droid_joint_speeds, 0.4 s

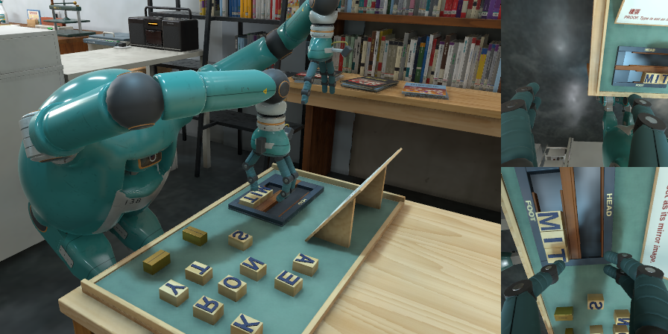R joints 148 41 -90 89 113 -85 79, 503 34 816, 0 0 -100, 100 -1 0, 57, tips 0 -38 145, 12 36 147, -12 36 147. L joints 160 94 -88 98 -63 115 -48, 464 340 974, 0 0 -100, 0 -100 0, 126, tips 0 75 145, 12 -74 147, -12 -74 147. Torso joints 228. Base. Camera 953 -725 1242, -51 77 -39, 83 56 1

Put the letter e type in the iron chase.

[-0.17, 0.37, -0.04, -0.33, -0.10, -0.13, -0.64, 0.54, 0.000, 0.000, 0.000, 0.000, 0.000, 0.000, 0.000, 0.000, 0.000, 0.00, 0.00, 0.00, 0.00, 0.00, 0.00, 0.00, 0.00, 0.000, 0.000, 0.000, 0.000, 0.000, 0.000, 0.000, 0.000, 0.000, 0.001, 0.000, 0.000, 0.000]
